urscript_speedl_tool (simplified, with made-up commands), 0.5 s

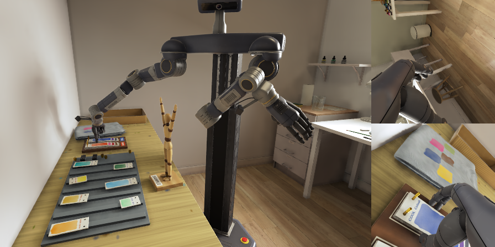R -566 497 1367, -1 100 4, -33 -4 94, 54, tips 15 12 124, 24 82 126, 6 81 126, -10 41 61, -21 40 56. L 378 237 767, 58 65 49, -41 -29 87, 96, tips 15 12 123, 21 -106 124, 4 -106 125, -13 -107 122, -28 -104 102. Base. Camera 533, 0 27 96, 100 -1 0

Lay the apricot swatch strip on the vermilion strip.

right: speedl(in_tool([0.001, 0.001, -0.016, 0.00, 0.00, 0.00]), a=5)
right: rq_move(93)
right: set_thumb([0.000, -0.003, 0.000])
right: set_index([0.000, 0.002, 0.000])
right: set_middle([0.000, 0.003, 0.000])
right: set_ring([0.000, -0.001, 0.006])
right: set_little([-0.001, 0.000, 0.005])
left: speedl(in_tool([-0.010, 0.005, -0.011, 0.00, 0.00, 0.00]), a=5)
left: rq_move(0)
left: set_thumb([0.000, 0.000, 0.000])
left: set_index([0.000, 0.000, 0.000])
left: set_middle([0.000, 0.000, 0.000])
left: set_ring([0.000, 0.000, 0.000])
left: set_little([0.000, 0.000, 0.000])
set_base([0.000, 0.000, 0.000])
